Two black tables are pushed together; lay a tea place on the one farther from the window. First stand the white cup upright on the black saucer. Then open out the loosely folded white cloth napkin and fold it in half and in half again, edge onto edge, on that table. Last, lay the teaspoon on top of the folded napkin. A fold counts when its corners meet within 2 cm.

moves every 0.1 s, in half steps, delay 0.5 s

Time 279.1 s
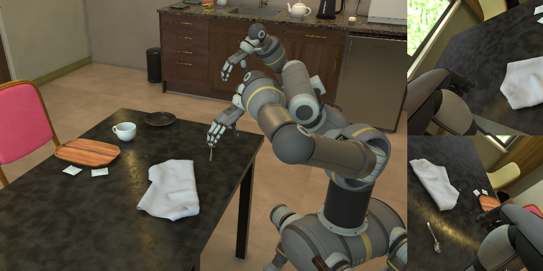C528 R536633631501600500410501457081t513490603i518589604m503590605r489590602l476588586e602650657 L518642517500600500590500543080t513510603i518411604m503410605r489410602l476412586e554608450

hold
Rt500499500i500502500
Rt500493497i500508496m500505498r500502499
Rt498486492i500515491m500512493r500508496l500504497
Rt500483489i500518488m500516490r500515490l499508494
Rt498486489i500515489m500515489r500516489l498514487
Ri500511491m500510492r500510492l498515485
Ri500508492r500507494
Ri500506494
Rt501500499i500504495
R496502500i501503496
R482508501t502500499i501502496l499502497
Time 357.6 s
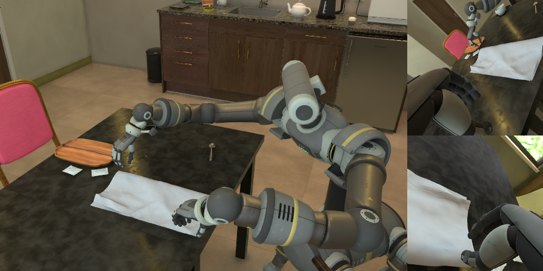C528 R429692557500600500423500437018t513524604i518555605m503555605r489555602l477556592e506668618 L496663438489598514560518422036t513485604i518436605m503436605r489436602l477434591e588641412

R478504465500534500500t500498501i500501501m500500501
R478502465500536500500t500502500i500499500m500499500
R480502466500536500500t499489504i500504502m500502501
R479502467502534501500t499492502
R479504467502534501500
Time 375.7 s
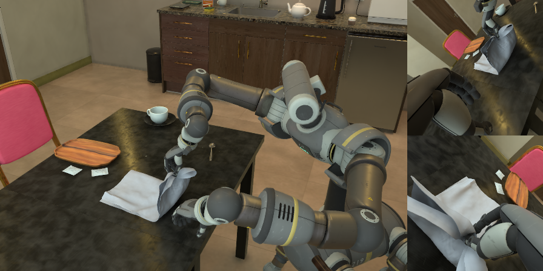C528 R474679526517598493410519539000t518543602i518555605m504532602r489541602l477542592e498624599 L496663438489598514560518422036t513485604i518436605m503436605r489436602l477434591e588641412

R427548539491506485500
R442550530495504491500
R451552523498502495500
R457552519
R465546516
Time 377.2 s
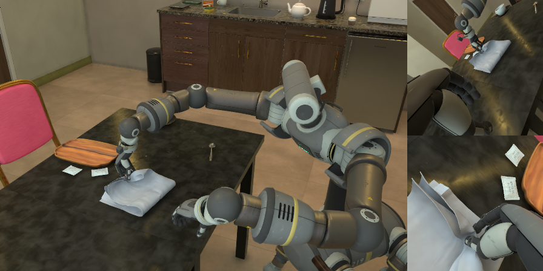C528 R435700546540589478422545542000t518543602i518555605m504532602r489541602l477542592e495640599 L496663438489598514560518422036t513485604i518436605m503436605r489436602l477434591e588641412

R479522509
R484512506t498513492i499488496m500504501r500504501l499504500
R494504504t495492500i500499499m499516503r500514501l498513501
R497500501t494474503i500509500m499532505r500522500l499520501
Rt495469504i500511501m499527503r500516499l500520500
R497498501t496473502i500510501m500518500r501509499l501512499
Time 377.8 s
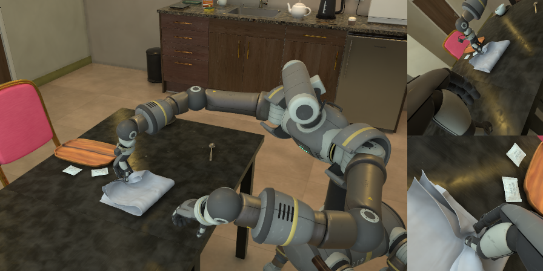C528 R431704548540589478422546542000t518543602i518555605m504532602r489541602l477542592e494643596 L496663438489598514560518422036t513485604i518436605m503436605r489436602l477434591e588641412

Rt499489500i500504500m500508499r501506499l501507498
Rt500498500m500503500r500505500l501503499
R497498501m500501500
hold
R497498501
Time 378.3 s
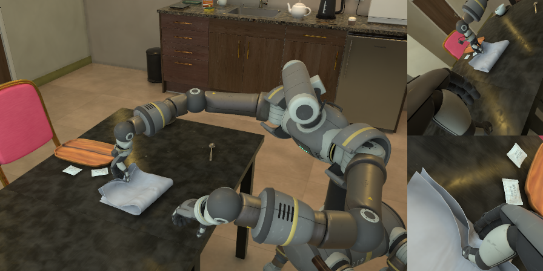C528 R429705549540589478422545542032t513518605i517564605m503561606r489561602l476564593e494644595 L496663438489598514560518422036t513485604i518436605m503436605r489436602l477434591e588641412

hold
R497498501
hold
R498498499
hold
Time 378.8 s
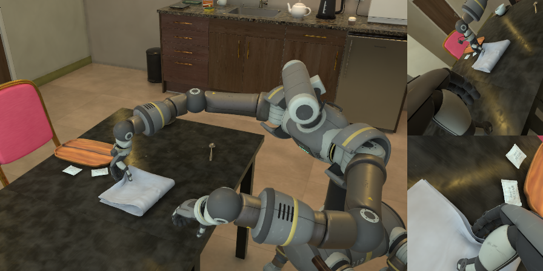C528 R429704549540589478422545542041t513513605i518566605m503566605r489566602l477568592e494643595 L496663438489598514560518422036t513485604i518436605m503436605r489436602l477434591e588641412

hold
hold
R491494507504500506500
R480486511509500515500
R478476512512500522500e501476507
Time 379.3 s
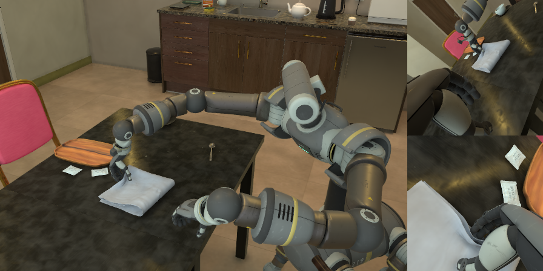C528 R428704549540589478422545542041t513513605i518566605m503566605r489566602l477568592e494643595 L496663438489598514560518422036t513485604i518436605m503436605r489436602l477434591e588641412

R480466511514500528500
R492458510514500528500
R508458506514500528500t500503500i500499500m500498500r500498500l500498500
R529470503515500526500t500506500i500495500m500494500r500495500l500495500
R544488499514500523500t500506500i500492500m500491500r500491500l500492500
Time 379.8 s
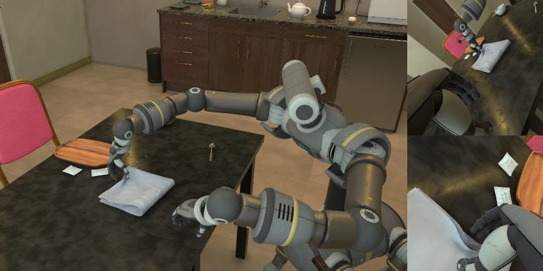C528 R424700552528595485417532545041t513513605i518566605m503566605r489566602l477568592e494641595 L496663438489598514560518422036t513485604i518436605m503436605r489436602l477434591e588641412

R546512500510500517500t500505500i500490500m500495500r500495500l500495500
R537532500506500511500t500505500i500496500m500494500r500495500l500495500e507502520
R519546506502500505500t500505500i500496500r500496500l500496500e501510507
R501550507t500504499i500498500m500498500e499518502
R495544507500500500500t501513496i500492498m500497498e497518497
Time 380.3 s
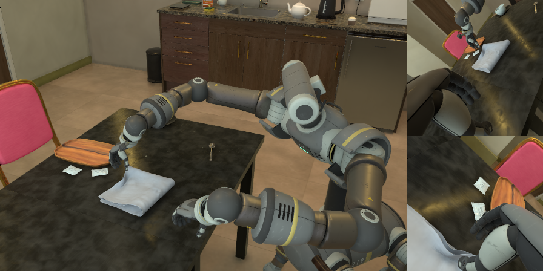C528 R429693553504600498412504547029t513518605i518560605m503559605r489560602l477562592e497634604 L496663438489598514560518422036t513485604i518436605m503436605r489436602l477434591e588641412

R493538506t500502500i500499500m500499500r500499500l500498500
R491530505t500498501m500500501l500499500
R493522506i500503501m500501501
R495490502l500501500
R495460496
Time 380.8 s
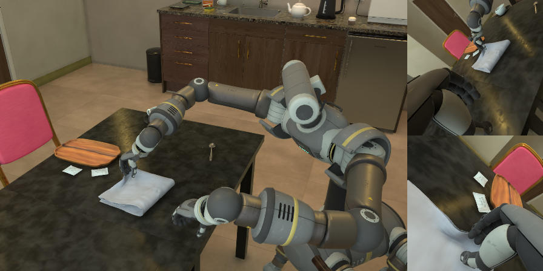C528 R432704554500600500412500547015t513526604i518553605m503554605r489555602l477557592e498638606 L496663438489598514560518422036t513485604i518436605m503436605r489436602l477434591e588641412

R491438485r500501500
R485434474e495470476
R470458448e486480444
R456486425e480498414
R452506417
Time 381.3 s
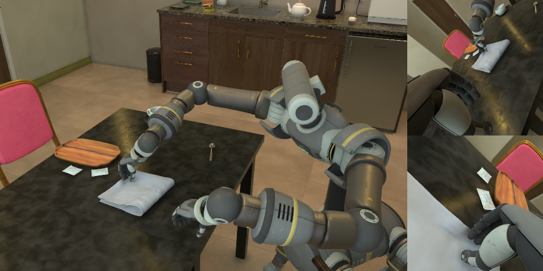C528 R430702554500600500412500547017t513524605i518554605m503554606r489555602l477557592e497638606 L496663438489598514560518422036t513485604i518436605m503436605r489436602l477434591e588641412

R454514422
R469530446
R485546470
R492548488
R497542497
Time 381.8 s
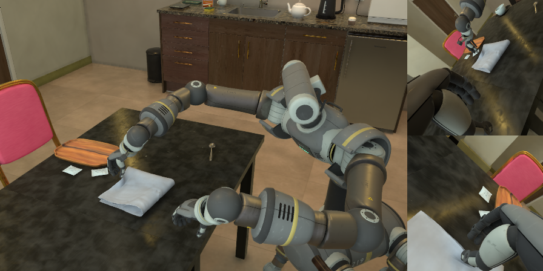C528 R420696537501600500412501547017t513524605i518554605m503554606r489555602l477557592e493636588 L496663438489598514560517422036t513485604i518436605m503436605r489436602l477434591e588641412

R500534500
R502524501
R502496501e499490502
R501466503e500474506
R499454502
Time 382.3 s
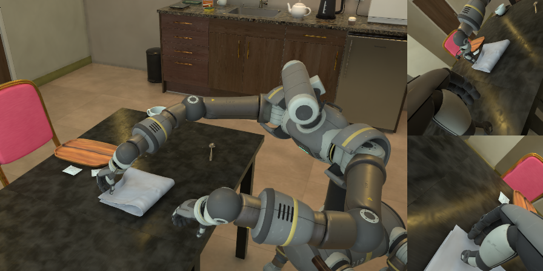C528 R417706531500600500412500547017t513524605i518554605m503554606r489555602l477557592e492644576 L496663438489598514560518422036t513485604i518436605m503436605r489436602l477434591e588641412

R501462503
R501482503
hold
hold
hold
